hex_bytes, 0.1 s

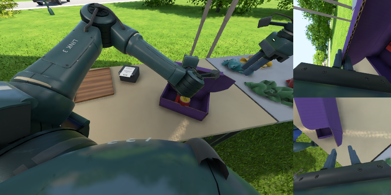R 409 223 351, -23 97 11, 43 0 90, 36. L 176 238 410, 25 24 94, -11 97 -22, 6. Base. Head 26 49. Camera 471, 0 75 66, 100 0 0

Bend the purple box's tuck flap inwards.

800800800800800800AC580681C8028D68037DCEEC800800800800800
